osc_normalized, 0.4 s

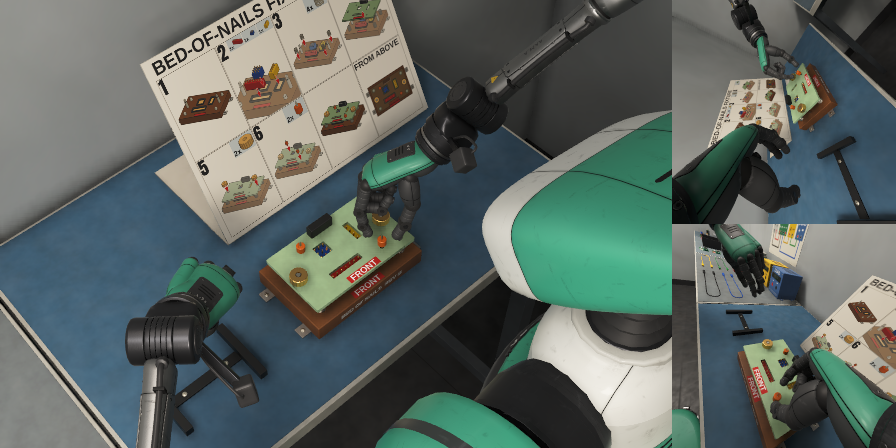R 407 -118 93, -17 29 -94, 78 62 5, 14, tips 15 27 125, 15 67 126, 6 43 74, -10 40 66, -22 39 60. L 462 164 140, 44 1 -90, -17 98 -7, 46, tips 15 -17 124, 24 -78 126, 6 -78 126, -10 -40 66, -22 -39 60. Camera -102 498 1156, 42 -43 -80, -73 -68 -1

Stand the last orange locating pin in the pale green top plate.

[-0.002, 0.013, 0.005, -0.247, -0.202, 0.046, 0.72, 0.000, 0.000, 0.000, 0.000, 0.000, 0.000, 0.000, 0.000, 0.000, 0.000, 0.000, 0.000, 0.000, 0.000, 0.000, 0.000, 0.000, 0.000, 0.000, 0.000, 0.000, 0.04, 0.000, 0.000, 0.000, 0.000, 0.000, 0.000, 0.000, 0.000, 0.000, 0.000, 0.000, 0.000, 0.000, 0.000, 0.000]
